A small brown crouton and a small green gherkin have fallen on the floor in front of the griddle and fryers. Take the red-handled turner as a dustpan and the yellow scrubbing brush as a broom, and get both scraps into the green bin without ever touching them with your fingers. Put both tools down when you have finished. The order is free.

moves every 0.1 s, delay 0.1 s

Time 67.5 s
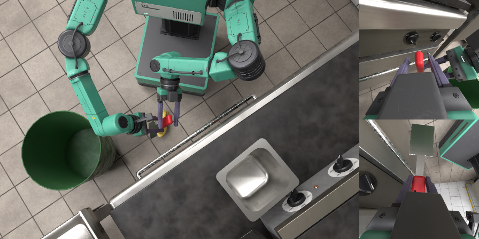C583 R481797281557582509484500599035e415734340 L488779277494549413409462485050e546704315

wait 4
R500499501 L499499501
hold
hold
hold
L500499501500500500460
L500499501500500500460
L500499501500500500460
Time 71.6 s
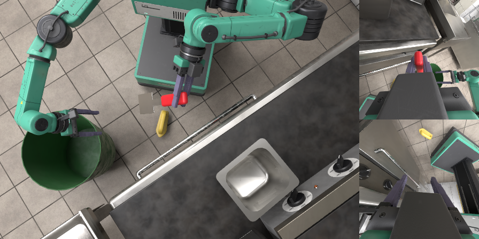C583 R423777281558581509484500599065e403726347 L499716285477558422421442481017e583692339

R489500501 L535439489498497507500e514506514
R496500501 L539442486497496507500e510505511
L541445484496495506500e507503509
L544448481496495505500e504501506
L547451478495494504500e502499504
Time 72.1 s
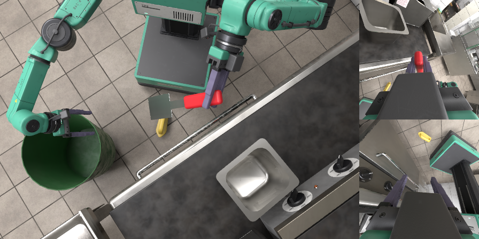C583 R418777281557582509483500599065e406726344 L520685278475552418429432479017e590695347

L550455476495493504500e501498503
L553459474495492503500
L555464472494492501500
L557469470494491500500
L559476469495489499500
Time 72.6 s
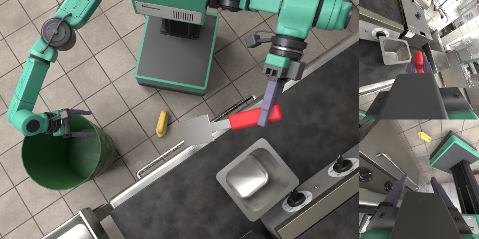C583 R419777281557582509483500599065e406726344 L548663264483544412436427476017e590693348

L561482468496488496500
L559489470498488494500
L553495474499488494500
L542498480499490494500
L529500487500493494500
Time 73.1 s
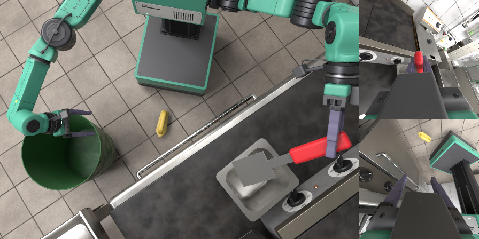C583 R419777281557582509483500599065e406726344 L579657248504542409436431466017e586689345

L516500493500495496500
L505500498
L500499500
hold
hold
hold
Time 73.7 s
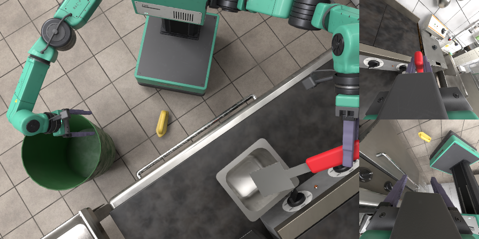C583 R419777281557582509483500599065e405726344 L585657244511541410435434462017e584688344

hold
R500499503 L498499502
hold
hold
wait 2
L498503502500499500500
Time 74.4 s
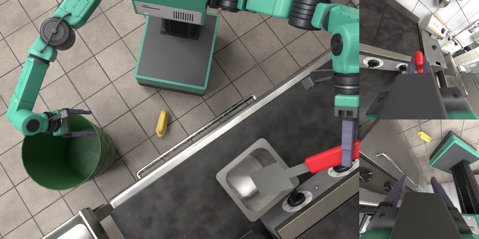C583 R418777281557582509483500599065e405726345 L585657245511541410435434462017e584688344

L497510502500498500500e506505505
L495520503499497500500
L493528504500496501500
L492536504500495501500
L490541503500495500500
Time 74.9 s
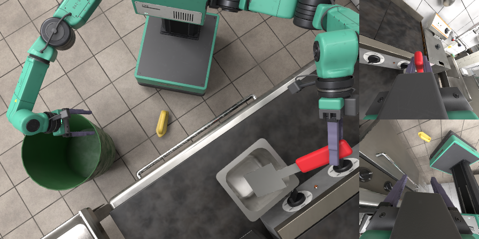C583 R419777281557582509483500599065e405726345 L583668245517541410437434458017e589693347

L489543502501495500500
L489543501501496500500
L490540500500497500500
L491536500500498501500
L492529500501498501500
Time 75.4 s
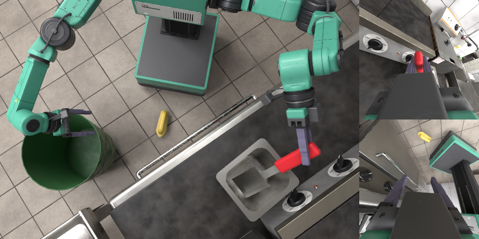C583 R419777281557582510483500599065e405726345 L577691245524540412441434454017e596704350

L493523499
L494517499
L496511499
L497507499
L498504500
